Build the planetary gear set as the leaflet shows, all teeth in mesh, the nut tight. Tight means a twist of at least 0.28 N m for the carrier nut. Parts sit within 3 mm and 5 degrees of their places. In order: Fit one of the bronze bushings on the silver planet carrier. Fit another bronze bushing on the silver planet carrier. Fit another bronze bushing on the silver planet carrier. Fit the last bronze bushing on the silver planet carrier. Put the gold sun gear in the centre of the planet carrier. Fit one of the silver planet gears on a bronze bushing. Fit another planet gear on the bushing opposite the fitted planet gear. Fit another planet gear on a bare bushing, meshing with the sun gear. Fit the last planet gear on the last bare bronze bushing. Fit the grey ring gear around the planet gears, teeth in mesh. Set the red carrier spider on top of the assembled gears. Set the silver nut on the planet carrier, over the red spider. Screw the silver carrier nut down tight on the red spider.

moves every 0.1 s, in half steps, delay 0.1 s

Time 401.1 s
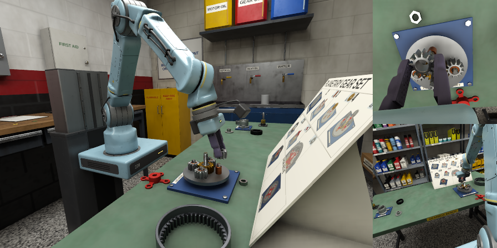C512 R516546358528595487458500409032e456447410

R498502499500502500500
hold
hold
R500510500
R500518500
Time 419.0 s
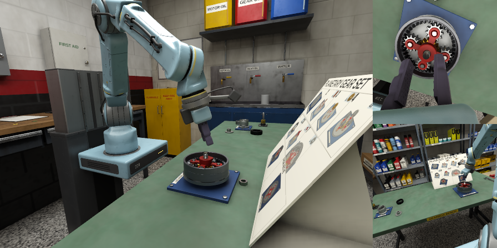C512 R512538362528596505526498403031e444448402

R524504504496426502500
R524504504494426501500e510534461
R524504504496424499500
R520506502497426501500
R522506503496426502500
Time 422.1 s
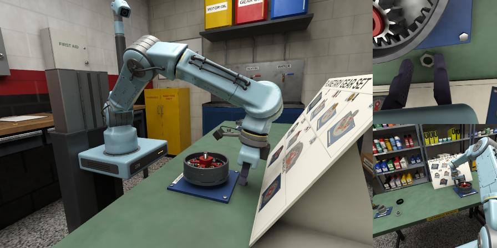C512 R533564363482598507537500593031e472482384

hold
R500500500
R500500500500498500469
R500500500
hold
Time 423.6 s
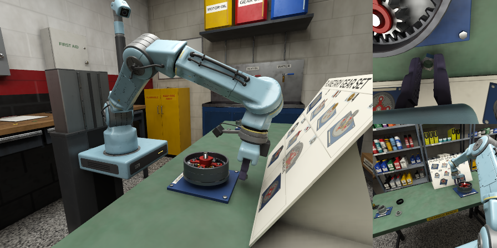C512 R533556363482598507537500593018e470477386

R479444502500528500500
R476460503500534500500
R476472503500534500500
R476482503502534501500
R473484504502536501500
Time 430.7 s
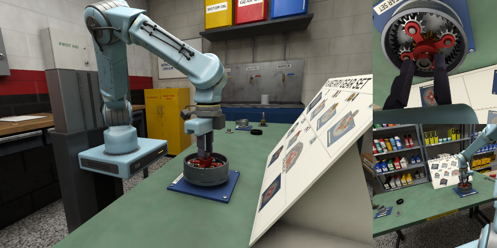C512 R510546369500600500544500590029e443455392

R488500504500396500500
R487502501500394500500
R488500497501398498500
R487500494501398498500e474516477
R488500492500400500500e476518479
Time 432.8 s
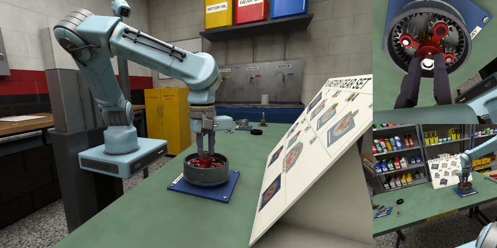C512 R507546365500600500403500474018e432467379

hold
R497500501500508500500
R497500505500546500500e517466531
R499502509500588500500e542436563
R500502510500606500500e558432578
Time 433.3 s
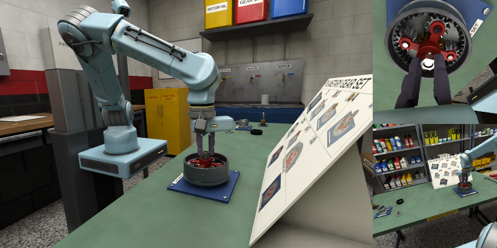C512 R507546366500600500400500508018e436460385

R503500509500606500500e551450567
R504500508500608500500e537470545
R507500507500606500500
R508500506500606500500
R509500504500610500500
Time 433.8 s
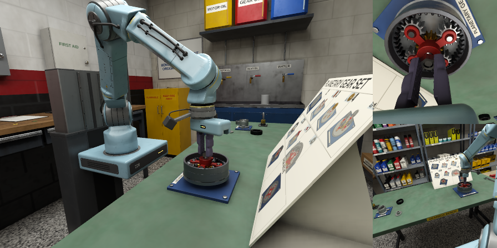C512 R507546368500600500454500589018e446451398

R511500502500610500500
R512502501500610500500
R511502498500610500500
R511502495500610500500e525500517
R510502492500610500500e524500514
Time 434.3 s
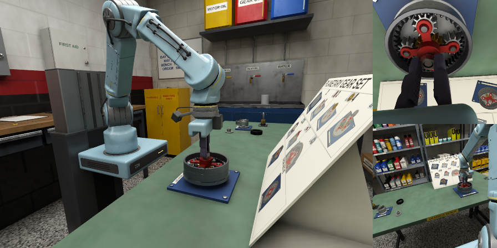C512 R510546368500600500553500585018e454449404

R508502491500612500500e526500515
R507502490500612500500
R505502489500610500500
R502502489500612500500
R500502490500610500500
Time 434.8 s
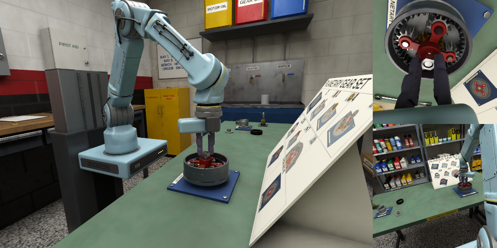C512 R511546366500600500600500496018e461449410

R497502491500612500500
R494502491500608500500
R493502493500610500500
R492502494500610500500e519502515
R491502496500610500500
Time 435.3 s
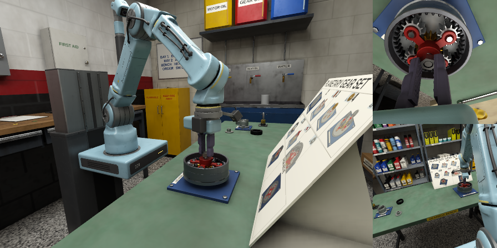C512 R510546364500600500546500411018e467449415

R489502498500610500500
R489502502500610500500
R488502504500610500500
R490502508502610501500
R492502509502608501500
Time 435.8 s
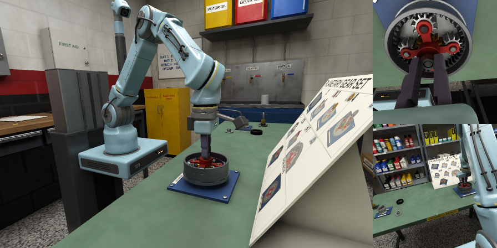C512 R508546364500600500445500416018e474450422

R493502510500608500500e522504525
R494502513500606500500
R498502511502570501500
R500502507502528501500
hold
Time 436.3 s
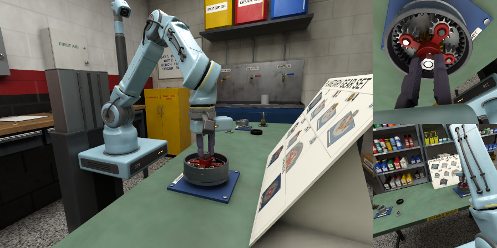C512 R507546365500600499403500475018e479451428

hold
R501502506500498500511
hold
hold
hold
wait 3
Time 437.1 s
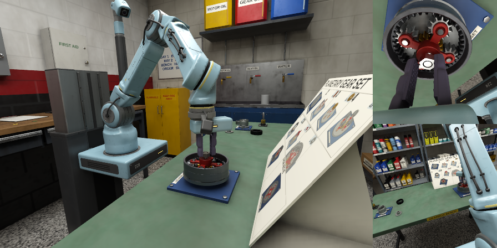C512 R506546365500600499403500476029e479451428

hold
R501500503
R496500499
R493498495503484499500e503502499
R497498493503450499500e498500492
R503500492500422500500
R505500489498406499500
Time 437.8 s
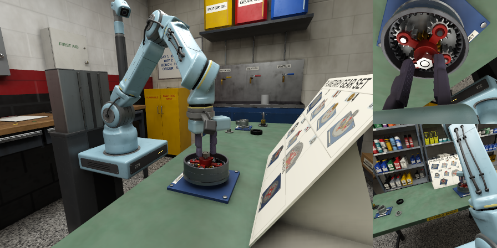C512 R506546364500600500412500452029e477451426

R510500490500396500500
R512500494500392500500
R512502496500390500500
R511500498500392500500
R514500500500390500500e473500472
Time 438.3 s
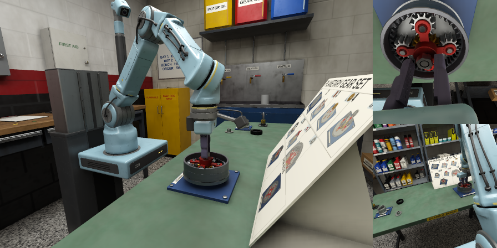C512 R509546362500600500493500400029e472450419

R512500503501392498500
R511500505501392498500
R512500508500390500500
R508500510500392500500
R505500511500392500500
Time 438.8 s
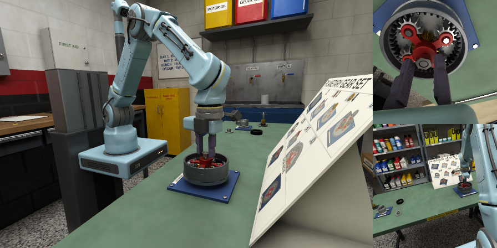C512 R512546364500600500584500445029e465450413

R504500512500392500500
R500500514500390500500
R497500515500390500500
R494500513500390500500e470498480
R493500510500392500500e469500479
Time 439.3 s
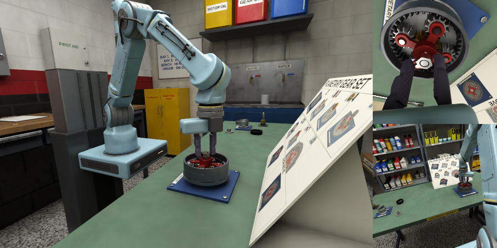C512 R512546367500600500589500545029e458449408

R490500508500392500500e470500480
R490500508500390500500
R488500504500390500500
R486502503501390498500
R486500500501392498500
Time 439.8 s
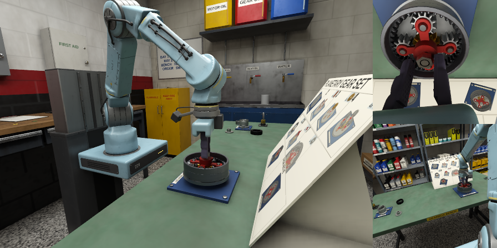C512 R509546369500600500507500600029e451449402

R486500495500390500500
R490500493498392499500
R491502492500394500500e469514471
R491500492500396500500
R494500488500398500500
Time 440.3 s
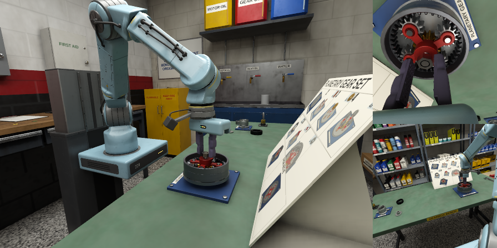C512 R506547368500600500418500557029e443452395

R496500488500398500500
R499500487500394500500
R500500490500420500500
R501500496500462500500
hold
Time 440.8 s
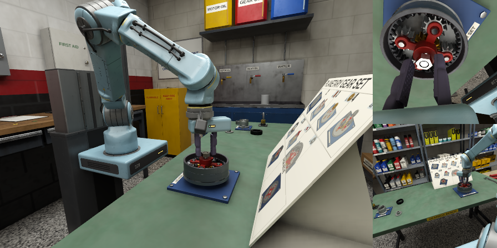C512 R505546365500600499403500475029e439456390

hold
R503502499
R506502499500500500471
R506502499
hold
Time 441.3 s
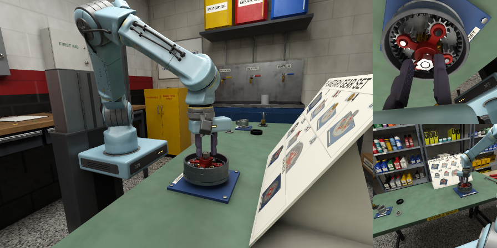C512 R506547365500600500403500474025e440456390

hold
hold
hold
R497500501500508500500
R498500503500546500500e514484519
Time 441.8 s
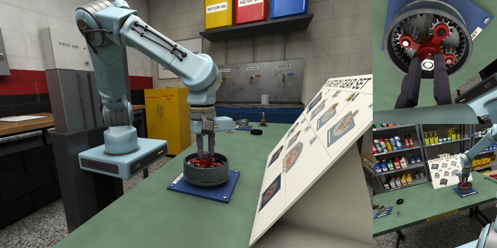C512 R507547365500600500403500475018e440456390

R498500506500584500500
R500500507500602500500
R502500508500606500500
R504500508500608500500
R505500506500608500500
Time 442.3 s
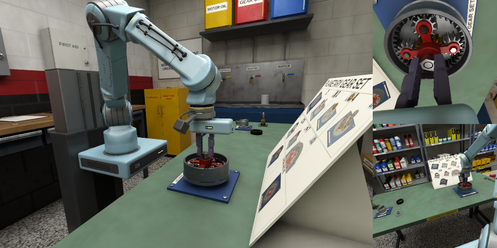C512 R507547367500600500416500555018e446451398

R509500504500608500500
R511500502500608500500
R512500501500610500500
R511500498500610500500
R511500495500610500500
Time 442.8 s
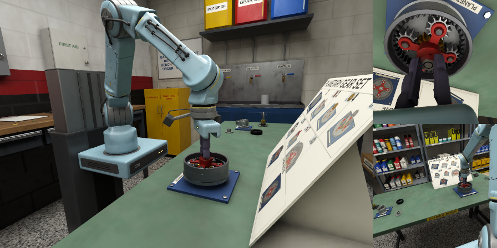C512 R508547368500600500504500600018e454449405

R510500492500610500500
R510500490500610500500
R508500488500610500500
R506500487500608500500e523504513
R505500486500608500500e521504512
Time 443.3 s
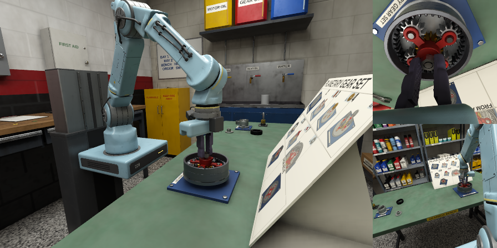C512 R511547367500600500589500545018e461449411

R500500486500608500500e524504514
R499500484499610502500e525504517
R497500486499608502500
R495500487500608500500
R492500487500608500500
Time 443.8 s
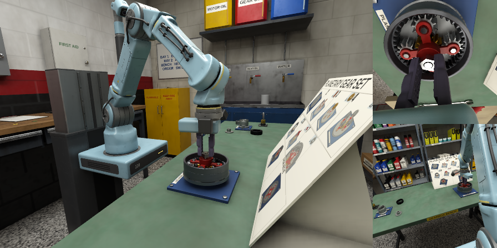C512 R511547365500600500584500446018e468449416

R490500490501612503500
R488500492501610503500
R487500494499610502500
R488500497501610503500
R488500499502608501500
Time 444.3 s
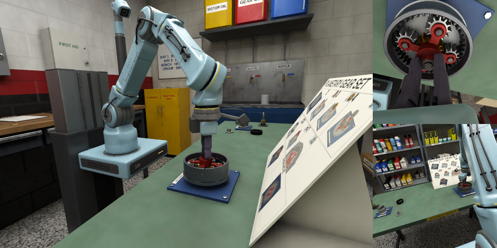C512 R509547363501600500496500400018e475451422

R489500502502610501500e523504523
R489500505502610501500e525506524
R491500506502612501500e528510529
R493500507502606501500e531512529
R495498507502572501500e522510520
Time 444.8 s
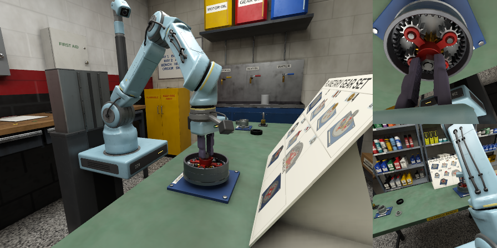C512 R507547364501600500411500455018e483453430

R498498503502526501500e507504507
hold
hold
R499498502500500500511
hold
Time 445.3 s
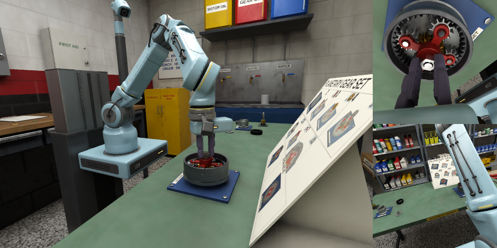C512 R507547365501600500403500475018e483454431

hold
hold
R498502499
R494500498
R493500495502486501500e506504502
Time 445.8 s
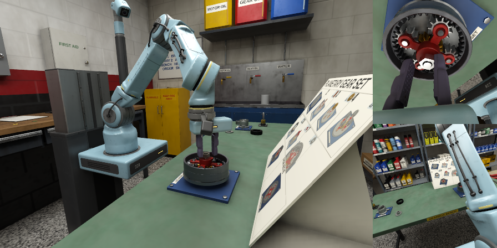C512 R506547365500600500403500475029e483453431

R497500493500452500500e500502493
R504502491500422500500
R505498489500406500500
R510498490500396500500
R512500494500392500500
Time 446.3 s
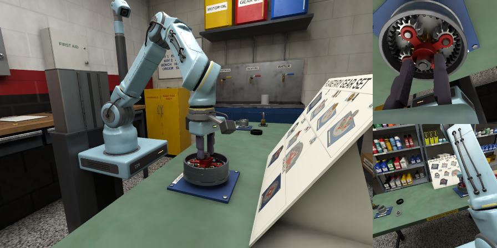C512 R507547362500600500444500417029e479452426

R511500495500390500500
R513500499501390498500
R513500502501390498500
R512500503500390500500
R511500505500390500500
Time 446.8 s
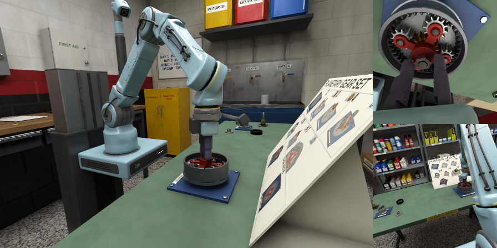C512 R510547362500600500544500410029e473451419

R510500507500390500500e473496476
R508500510500390500500
R506500512500390500500
R505500513500390500500
R500500514500392500500
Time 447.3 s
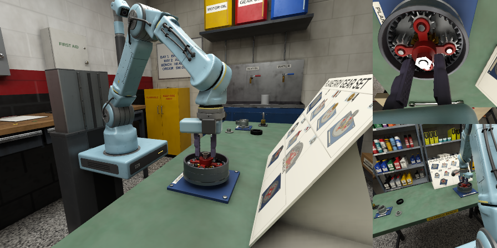C512 R512547365500600500600500494029e466450414

R495500514501394498500
R495500511501392498500
R493500510500390500500
R490500510500392500500
R488500506500392500500
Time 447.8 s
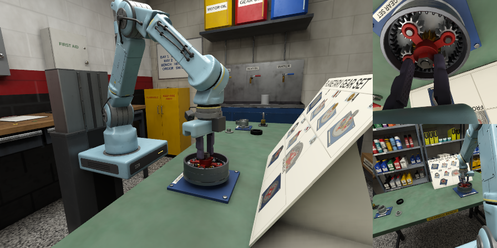C512 R511547368500600500556500583029e459449409

R488500504498390499500e465500476
R486500503500388500500
R487500498500390500500
R488500497501392498500
R489500495501392498500
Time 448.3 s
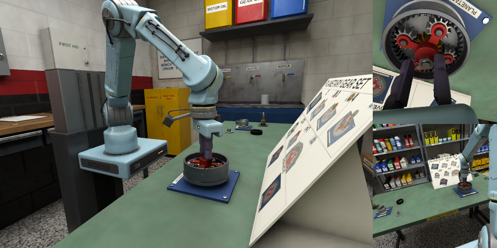C512 R507547368500600500456500590029e450449403

R488500492500390500500
R492500490500394500500
R494500488500394500500
R495502487500394500500
R499502487500398500500e473522465
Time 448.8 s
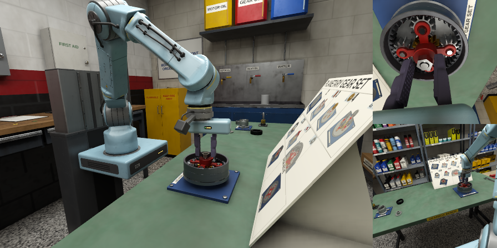C512 R505547366500600500400500509029e444452395

R500500490500424500500e475522469
R499500494501466498500
hold
R502500501
hold
R504500501
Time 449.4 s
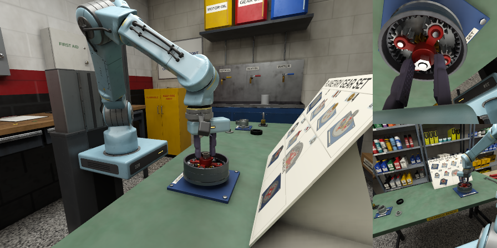C512 R505547364500600500403500474029e440455391

R509500504500502500471
R509500504
hold
hold
hold
